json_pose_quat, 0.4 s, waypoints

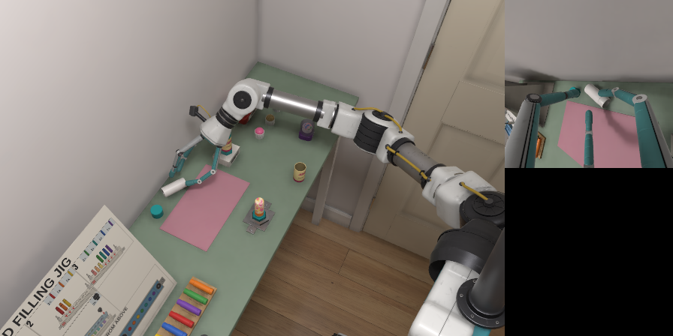R 785 -42 68, 29 65 -70, -21 -67 -71, 46, tips 0 -29 200, 25 14 200, -25 15 200. Base. Camera 164 471 1161, 35 -48 -81, -81 -59 0
{"arm": {"position": [0.785, -0.042, 0.068], "rotation": [0.373, -0.910, 0.153, -0.098], "gripper": 0.046, "thumb": [0.000, -0.029, 0.200], "index": [0.025, 0.014, 0.200], "middle": [-0.025, 0.015, 0.200]}, "base": [0.000, 0.000, 0.000]}

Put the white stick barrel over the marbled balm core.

{"arm": {"position": [0.794, -0.033, 0.025], "rotation": [0.368, -0.912, 0.150, -0.103], "gripper": 0.045, "index": [0.026, 0.015, 0.200]}}
